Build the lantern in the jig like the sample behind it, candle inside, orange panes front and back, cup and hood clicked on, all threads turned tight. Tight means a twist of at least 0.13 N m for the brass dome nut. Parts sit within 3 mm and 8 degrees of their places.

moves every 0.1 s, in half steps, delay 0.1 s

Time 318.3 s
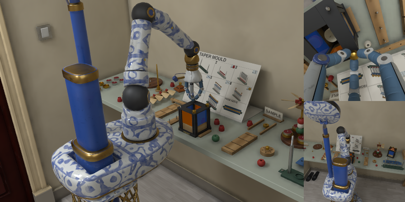C525 R540688654500600500547500588012t500484647i513507647m489506646e488574618

R499500499500620500500t501512494m510493494
R500500500500620500500
R500500500500618500500
R500500500501620499500e469518528
R499500499501618499500
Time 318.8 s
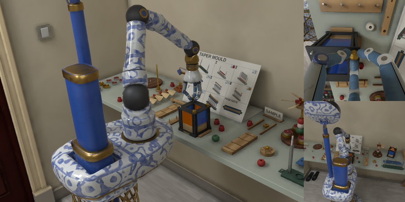C525 R540688653500600500600500499013t500484647i513507647m489506646e480578625

R499500499501618499500
R500500500501620501500e467528532
R500500500501620501500t501512493m510494494
R500500500500618500500t501513493
R500502500500618500500t501512494
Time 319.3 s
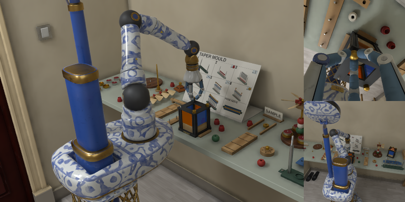C525 R540688653500600500544500410012t500484646i513507647m489506646e472585633

R500502500500620500500
R500500500500620500500e467542535
R500500500500618500500
R499502501500618500500
R499502499500620500500
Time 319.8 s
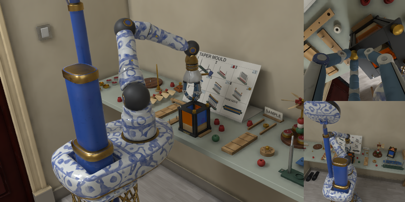C525 R540688653500600500440500420013t500484646i513507647m489506646e465595642

R499500499500612500500
R500500500500572500500e486530518
hold
R501500499500504500500t501511495i489492494m507495496
Rt501509496i491493495m505496497
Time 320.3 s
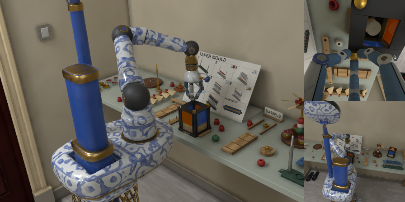C525 R540688653500600500404500472013t500484646i513507647m489506646e462601645

Rt501507497i493495496m504497498
R500500500t500502499i498498499m502499499
Rt500499500i501500500m501500500
Rt500499500i501500500m500501500
Rt500498500i502500500m499501500
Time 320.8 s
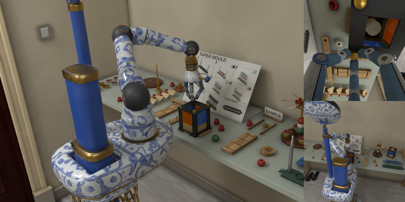C525 R540688653500600500404500472016t500483647i514509647m488507647e462601645

Rt500498499i502501499m498501499
Rt500497499m498501499
Rt500499500i502501500
hold
Rm498501500
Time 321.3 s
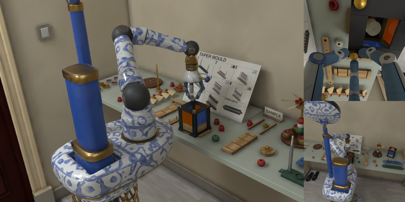C525 R540688653500600500404500472021t500480646i516509647m485508646e462601645

hold
Rm498501501
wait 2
R500492500m499501500
R500482500
R500472500
R500468500
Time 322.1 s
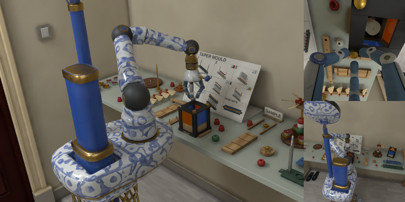C525 R540685653500600500404500472023t500480646i516509647m483510647e462600644

R500470500
R499478499
hold
hold
R501500501
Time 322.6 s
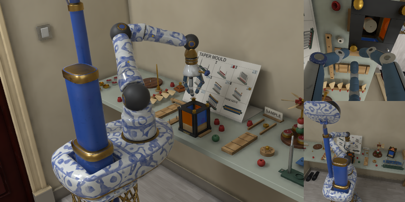C525 R540680653500600500404500472023t500480646i516509647m482510647e461598643

hold
Rt500499500i501501500
Rt500491504i509505503m493504503
Rt500471507i526515506m475514506
Rt500454504i542524503m458524503
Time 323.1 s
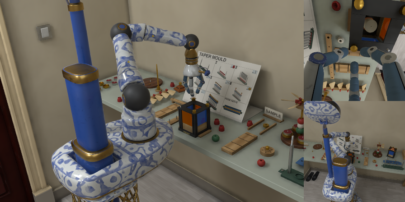C525 R540680653500600500404500472044t500469651i526515650m475515650e461598643

Rt500448496i545526497m455526497
hold
hold
Rt500494498
hold
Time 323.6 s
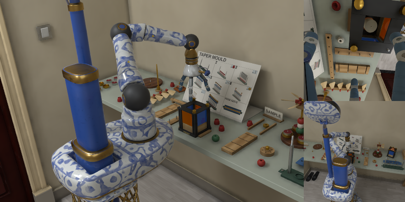C525 R540680653500600500404500472142t500418647i570540647m430540647e461598643

R500498500500496500500t500506500i499499499m501499499
R500498500500480500500t500514500i494496499m506496499
R500500500500458500500i491495500m509495500
R501500499500430500500t500509499i491495499m510495499
R501500499500406500500t500506500i490495500m510495500
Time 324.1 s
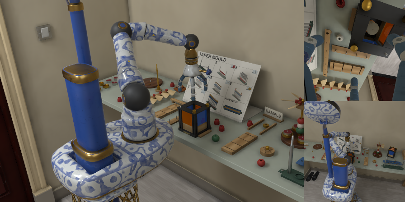C525 R540680653500600500417500445124t500431647i561535647m439535647e463594640

R500498500499392499500t500505500i491495500m510494500e516464473
R499498499499388499500t500505500i490494500m510494500
R499498499500388500500t500505500i490494500m510494500
R501500499500388500500t500507500i490494500m510494500
R501500501500386500500t500508500i490494500m510494500e527468468
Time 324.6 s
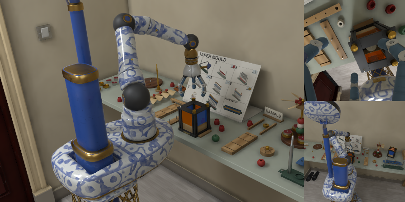C525 R540680653500600500503500400095t500440647i547527647m454527647e469584631

R500498500500388500500t500508500i490494498m510494497
R500498500500388500500t500508500i490494494m510494493
R501500499499388499500t500508500i490494490m511494489
R500500500499388499500t500509500i489494488m511494489
R499498501499388501500t500511494i490495492m510495493e527480473
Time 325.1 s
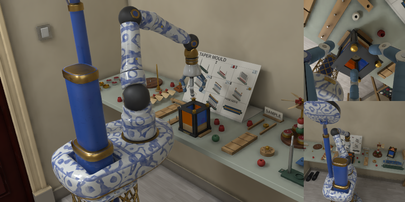C525 R540680653501600500587500452061t500453647i530517637m471517636e477576622

R500498500499386501500t500512489i491495495m509495496
R500500500500388500500t500512487i492495499
R501500499500388500500t500511491i495497499m505497499
R500500500500388500500t500509496i495497500m504497500e521490481
R500500500500388500500t500507499
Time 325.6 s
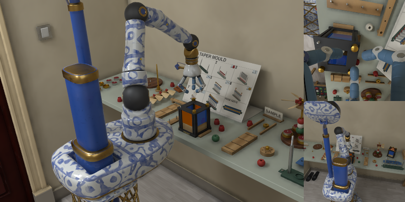C525 R540680653500600500586500551033t500471633i520511633m481511632e483572616

R500500500497388500500t500505500
R501498499497388500500t500504500
R500498500500388500500i499499499
R500500500500388500500t500504499i496498498m504498498
R500500500500388500500t500502500i500500499m501500500e512498489
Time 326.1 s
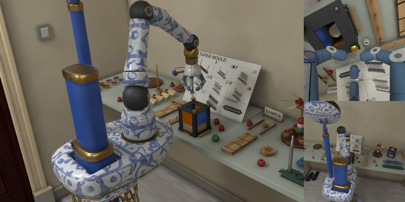C525 R540680653500600500500500600025t500478633i516509632m483510632e489570611

R500500500499388501500t500502499i498499499m502499499
R500500500499388501500t500501500i502501501m498501501
R500500500500386500500
R500500500500386500500
R499498499500386500500
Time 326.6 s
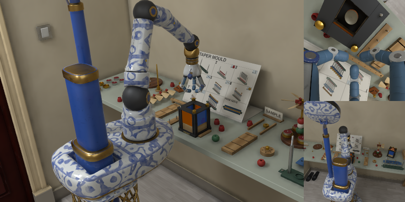C525 R540680653500600500414500550024t500480632i517510632m483510633e493570608

R500500500500388500500
R500500500499392499500e507498493
R500500500499398499500
R500500500500418500500
R501500499501444501500
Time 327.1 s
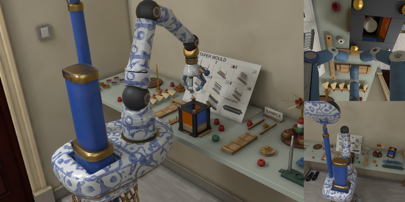C525 R540680653500600500408500461024t500480632i517510632m483510633e496569605

R500498500500470500500
hold
hold
hold
R500510500
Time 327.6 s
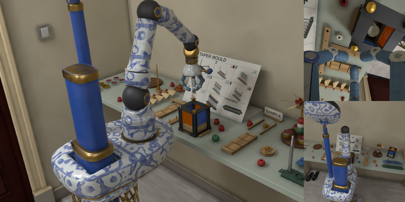C525 R540680653500600500414500449024t500480632i517510632m483510633e496569605

R500522500
R501528499
R501528499
R501528501
R500528500
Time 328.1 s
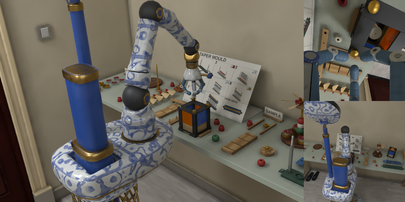C525 R540687653500600499414500449024t500480632i517510632m483510633e498571608

R500526500
R500524500
R500514500
hold
hold
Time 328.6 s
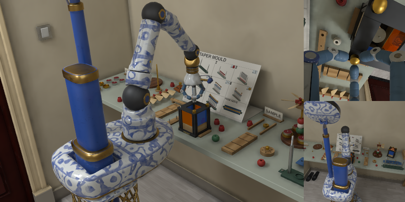C525 R540691653500600499414500449024t500480632i517510632m483510633e500573610

hold
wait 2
R501500501
R501502501500498500500t500503500i498499500m503499500
Rt500505500i496498500m504498500
Rt500505500m504497500
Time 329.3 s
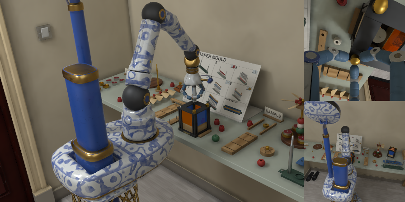C525 R540692654500600500414500448020t500482632i516509633m484509633e500573611

Rt500504500i496498500m504497500
Rt500504500i501500500m502499500
Rt500499500i499499499m501499499
Rt500502498i494497496m506497496
Rt500505495i489494492m510494492
R500500500500508500500i490495494m509495494
R501498501500548500500t500505497e487500509
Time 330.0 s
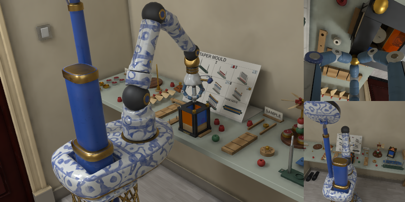C525 R540692654500600499413500450013t500486631i513507632m487507632e500573611

R501498501503592500500m509495494
R501498501501616499500t500505497
R500498500500620500500t500506496i489495493m510494493
R500498500500620500500t500507496i488494492m511493492e476506521
R500498500501620501500
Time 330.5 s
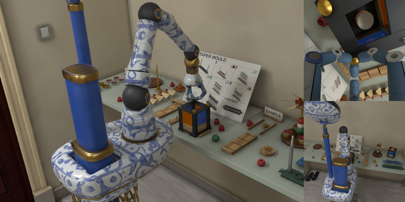C525 R540692653500600500410500544013t500486631i514507632m488507632e495574615

R501498501500620500500
R501498501500620500500t500507495i487495492e475508523
R501498501500620500500
R501498501503620500500
R501498501501620499500e472512522
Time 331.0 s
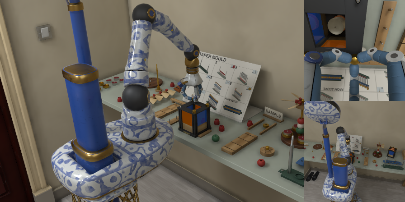C525 R540692653500600500499500600013t500486632i514506632m488506632e489575620

R500500500500620500500
R500498503500618500500
R501498501501618501500e469518528
R501498501501620501500
R501498501500620500500
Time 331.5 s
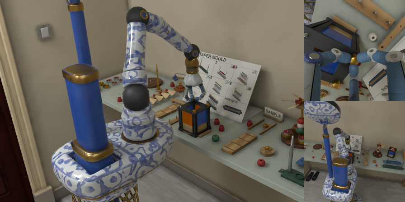C525 R540692653500600500589500546013t500485632i513506632m488506632e481580627

R501500501500620500500
R501500501501620499500e465526533
R501500501501620499500
R501500501500620500500
R501500501500620500500e468538531
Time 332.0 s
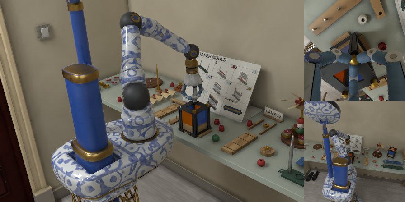C525 R540692653500600500582500442013t500486632i512506632m487506632e473587635

R501500501500620500500
R500500500500618500500e471542531
R500500500500620500500
R500500500500620500500
R500500500500620500500e479542527
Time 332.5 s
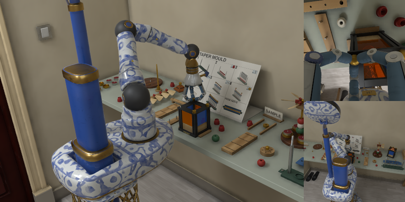C525 R540692654500600500486500401013t500486631i512507632m487507633e466597643

R500500500500620500500
R500500500500618500500
R500500500500620500500e485542522
R500500500500612500500
R500500500500572500500
